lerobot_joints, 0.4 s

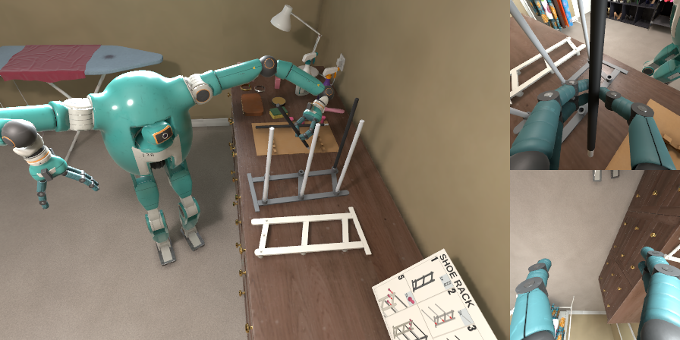R joints 111 97 -72 112 117 -94 -45, 396 -312 350, 11 13 -99, 2 99 14, 126, tips 0 -75 146, 12 74 147, -12 74 147. L joints 9 105 -41 53 2 96 139, 315 604 203, 35 -77 -54, -93 -34 -13, 7, tips 0 11 144, 12 -13 147, -12 -13 146. Torso joints 470. Base. Camera 1172 -114 1105, -60 35 -72, 46 89 4
{"right_j1.pos": 110.9, "right_j2.pos": 96.7, "right_j3.pos": -72.2, "right_j4.pos": 111.9, "right_j5.pos": 117.4, "right_j6.pos": -93.5, "right_j7.pos": -44.8, "right_grip.pos": 100, "right_thumb_x.pos": 0.0, "right_thumb_y.pos": -74.9, "right_thumb_z.pos": 145.6, "right_index_x.pos": 11.5, "right_index_y.pos": 73.7, "right_index_z.pos": 146.7, "right_middle_x.pos": -11.5, "right_middle_y.pos": 73.7, "right_middle_z.pos": 146.7, "left_j1.pos": 8.9, "left_j2.pos": 104.8, "left_j3.pos": -40.6, "left_j4.pos": 52.9, "left_j5.pos": 1.9, "left_j6.pos": 95.8, "left_j7.pos": 139.4, "left_grip.pos": 6, "left_thumb_x.pos": 0.0, "left_thumb_y.pos": 11.4, "left_thumb_z.pos": 143.9, "left_index_x.pos": 11.5, "left_index_y.pos": -12.8, "left_index_z.pos": 146.7, "left_middle_x.pos": -11.5, "left_middle_y.pos": -12.8, "left_middle_z.pos": 146.4, "t1.pos": 469.7, "forward.pos": 0.0, "left.pos": 0.0, "turn_left.pos": 0.0}

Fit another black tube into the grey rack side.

{"right_j1.pos": 111.1, "right_j2.pos": 96.8, "right_j3.pos": -72.1, "right_j4.pos": 111.9, "right_j5.pos": 117.5, "right_j6.pos": -93.7, "right_j7.pos": -44.8, "right_grip.pos": 100, "right_thumb_x.pos": 0.0, "right_thumb_y.pos": -74.9, "right_thumb_z.pos": 145.6, "right_index_x.pos": 11.5, "right_index_y.pos": 73.6, "right_index_z.pos": 146.8, "right_middle_x.pos": -11.5, "right_middle_y.pos": 73.6, "right_middle_z.pos": 146.8, "left_j1.pos": 10.6, "left_j2.pos": 99.6, "left_j3.pos": -42.6, "left_j4.pos": 53.1, "left_j5.pos": 15.7, "left_j6.pos": 93.3, "left_j7.pos": 143.1, "left_grip.pos": 0, "left_thumb_x.pos": 0.0, "left_thumb_y.pos": -22.7, "left_thumb_z.pos": 120.9, "left_index_x.pos": 11.5, "left_index_y.pos": 21.1, "left_index_z.pos": 126.7, "left_middle_x.pos": -11.5, "left_middle_y.pos": 20.2, "left_middle_z.pos": 127.4, "t1.pos": 468.9, "forward.pos": 0.0, "left.pos": 0.0, "turn_left.pos": 0.0}
